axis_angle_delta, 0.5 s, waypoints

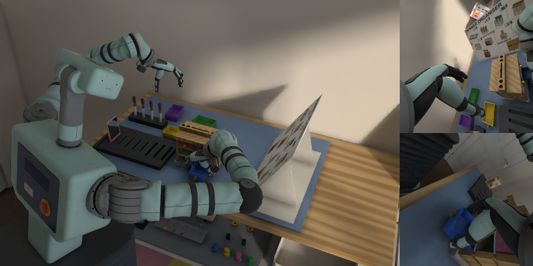R 512 -85 827, 19 7 -98, -35 94 0, 68, tips 13 -1 104, 18 79 105, 3 80 105. L 541 102 1087, 8 -4 -100, -90 42 -8, 74, tips 13 4 104, 18 -82 105, 3 -83 105. Base. Camera -301 -885 1799, 58 57 -58, 71 -70 2

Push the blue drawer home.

right position: -4.1 -2.3 -0.3; rotation: 0.31 -0.79 -0.52 3.4; gripper: 6.8; thumb: 0.0 0.0 0.0; index: 0.0 0.0 0.0; middle: 0.0 0.0 0.0
left position: 0.0 0.0 0.0; gripper: 7.4; thumb: 0.0 0.0 0.0; index: 0.0 0.0 0.0; middle: 0.0 0.0 0.0
base: 0.0 0.0 0.0
